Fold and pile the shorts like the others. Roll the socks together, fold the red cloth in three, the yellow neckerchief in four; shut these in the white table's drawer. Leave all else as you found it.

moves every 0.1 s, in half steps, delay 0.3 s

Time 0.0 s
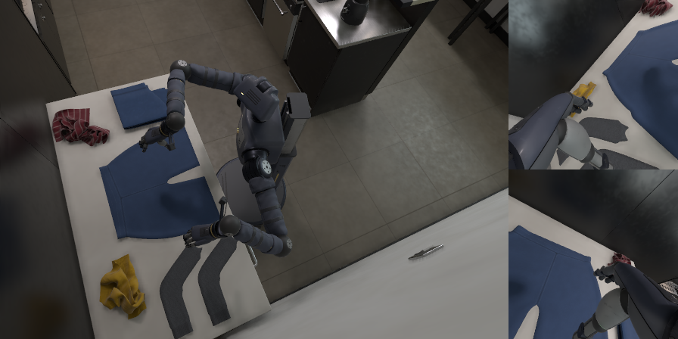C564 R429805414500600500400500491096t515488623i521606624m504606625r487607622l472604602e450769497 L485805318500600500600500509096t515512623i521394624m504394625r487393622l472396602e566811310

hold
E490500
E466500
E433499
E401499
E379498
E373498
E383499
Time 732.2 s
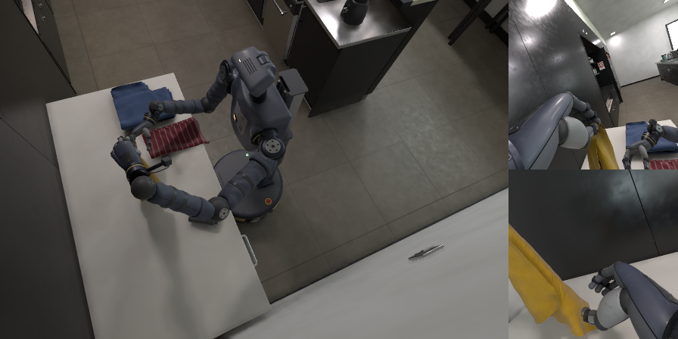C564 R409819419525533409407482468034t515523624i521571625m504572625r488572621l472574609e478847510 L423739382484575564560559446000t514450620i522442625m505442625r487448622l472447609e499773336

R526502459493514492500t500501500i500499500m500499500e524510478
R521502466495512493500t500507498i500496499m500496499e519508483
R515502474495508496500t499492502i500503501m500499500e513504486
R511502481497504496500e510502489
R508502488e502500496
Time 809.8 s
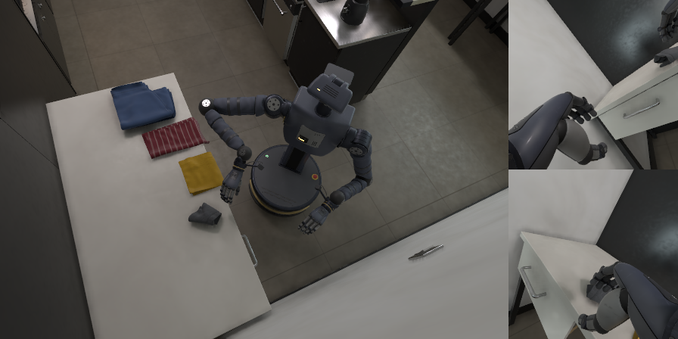C564 R517846374498587451450457425056t515511625i521582625m504582625r487583622l472585609e481813481 L604856343447571453552571548050t515486624i521421625m504421625r487420622l472419609e703871417

hold
hold
R500502500
L496502498
L488506494500504503500
L476512488498508504500t500499500i500501500r500501500
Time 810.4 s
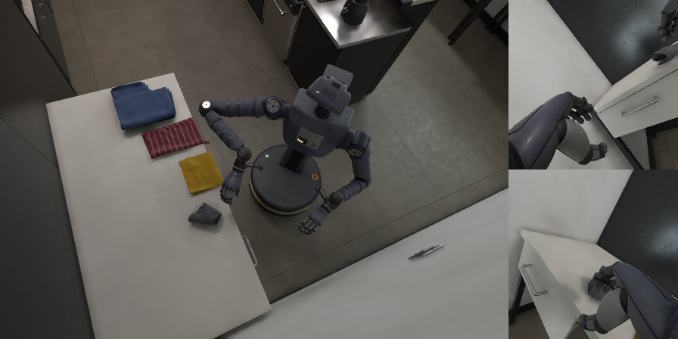C564 R517848374498587451450457425056t515511625i521582625m504582625r487583622l472585609e481817481 L604858342448571453552571548050t515486624i521421625m504421625r487420622l472419609e703875416

L464518482496510505500
L454524477495512509500t500497500m500501500r500502500l500501500
L445530474494514512500t500492500i500504500m500502500r500501500
L438532472493516510500t500497500i500502500m500501500r500501500l500502500
L434532470493516513500t501491499i500505500m500503500r500501500
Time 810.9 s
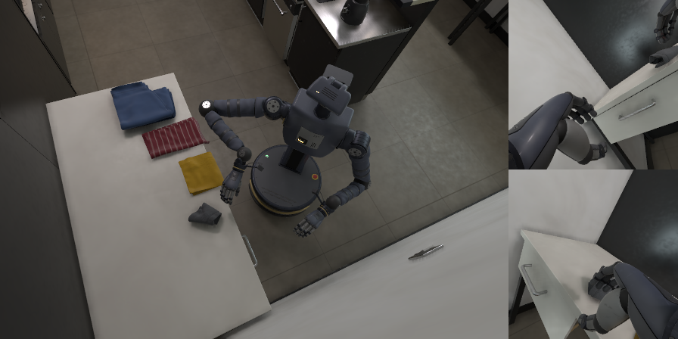C564 R517848374498587451450457425056t515511625i521582625m504582625r487583622l472585609e481817481 L598861340442568455553573543049t515485624i521422625m504421625r487421622l472419609e701875413

L434534470493514513500t500502500i500500501m500502500r500502500l500502500
L435534472493512513500t500503500i500499500m500501500
L436532473493512513500i500499500m500501500r500502500
L436534476491510515500t500502500l500501500
L434534480491510515500t500497500i500503500r500502500l500502500
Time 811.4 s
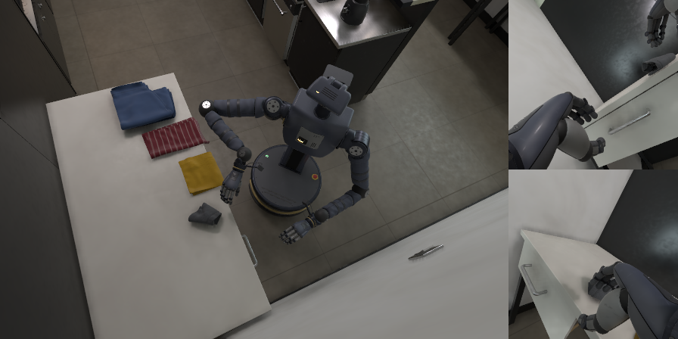C564 R517848374498587451450457425056t515511625i521582625m504582625r487583622l472585609e481817481 L580869332429558459549581531039t515479624i521425626m504424625r487423622l472421609e695873400

L431534485491510515500t500491499i500505499m500502499
L435530487493508513500t500497500i500502500m500501500
L443526491494508512500t500502500i500499500m500501500l500501500
L457520493495506509500t500504501r500501500
L468516494495504506500i500499500
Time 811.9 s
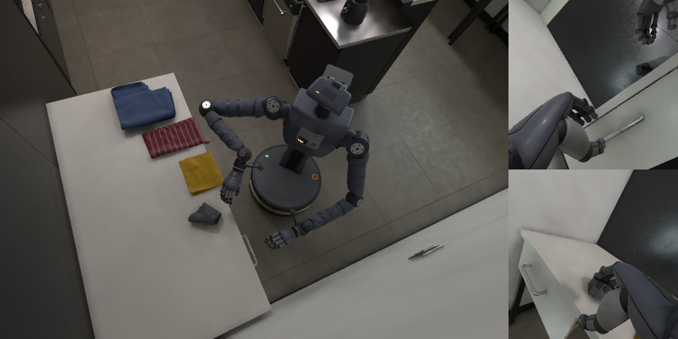C564 R517848374498587451450457425056t515511625i521582625m504582625r487583622l472585609e481817481 L562877327419545462540589520035t515477624i521428625m504426625r487425622l472423609e683868385

L478512497495502504500
L485506497
L489506496t500499500i500501500m500501500l500501500
L485506494
L478508491t500497499r500501500
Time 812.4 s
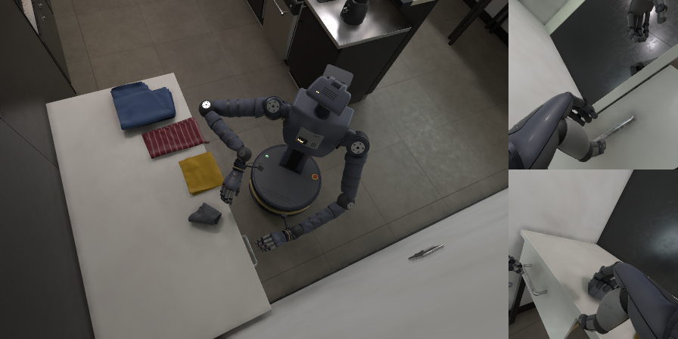C564 R517848374498587451450457425056t515511625i521582625m504582625r487583622l472585609e481817481 L552882325414537464535593514039t515480625i521426625m504426625r487426622l472424609e669867381

L473512488t500499500i500501500m500501500
L472514486t500497500i500501500r500501500l500501500
L470512488t500493499i500504500m500501500
L474512490t500498500i500501500r500501500l500501500
L477510493t500502500
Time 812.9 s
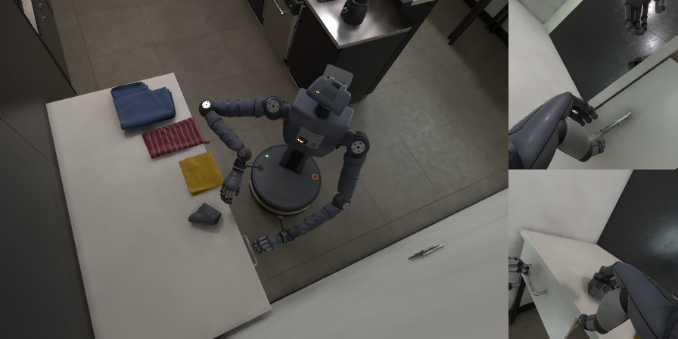C564 R517848374498587451450457425056t515511625i521582625m504582625r487583622l472585609e481817481 L547884323414537464535593514035t515478624i521428625m504427625r487427622l472425609e663866380

L481506492
L485506494
hold
L497502500
L500500500
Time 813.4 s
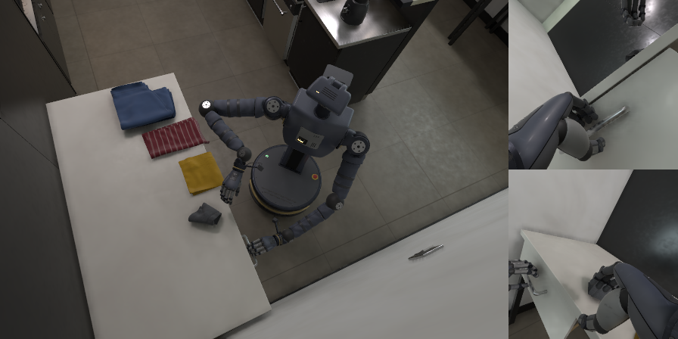C564 R517848374498587451450457425056t515511625i521582625m504582625r487583622l472585609e481817481 L540887320415537464535593514034t515477624i521429625m504428625r487428622l472426609e652864379

Lt500497500i500502500r500503500l500503500
Lt501486497i500507498m500503499
Lt500495500i500503500m500501500r500502500
Lt501485496i500508498m500505499
Lt499504502i500500501m500503501r500502500l500503500
Lt500498500i500501500m500501500
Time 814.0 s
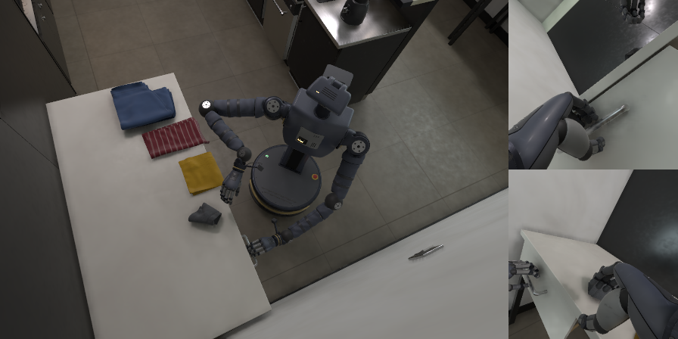C564 R517848374498587451450457425056t515511625i521582625m504582625r487583622l472585609e481817481 L540887320415538464535593514028t515473624i521431625m504429625r487430622l472428609e651863379

Lt501490497i500505499m500503499l500502500
Lt500505501i500499501m500501501
Lt500504501i500498501m500499501r500503500l500502500
Lt500497499i500501500m500501500
Lt501483494i500509497m500505498r500505500l500504500
